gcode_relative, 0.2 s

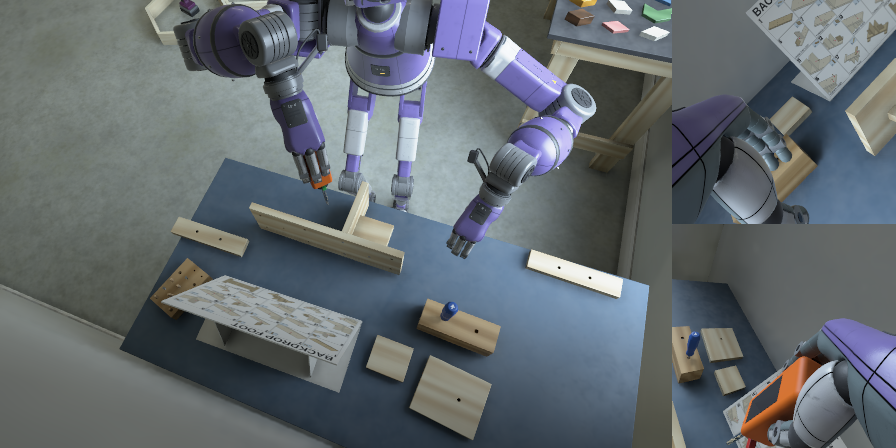R 527 -33 521, 1 5 -100, 87 50 4, 35, tips 10 25 123, 20 74 125, 4 77 125, -13 76 122. L 497 277 224, 0 0 -100, -91 42 0, 45, tips 15 -17 124, 21 -77 126, 4 -76 125, -13 -77 122. Base. Camera 932 149 1194, -39 -16 -91, -22 97 -8

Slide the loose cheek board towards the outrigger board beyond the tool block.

T1 G91 G1 X0.0 Y0.0 Z0.0 A0.0 B0.0 C0.0 S19.8
T2 G91 G1 X0.0 Y0.0 Z0.0 A0.0 B0.0 C0.0 S44.7
M100 (base) 16.9 33.8 -1.2
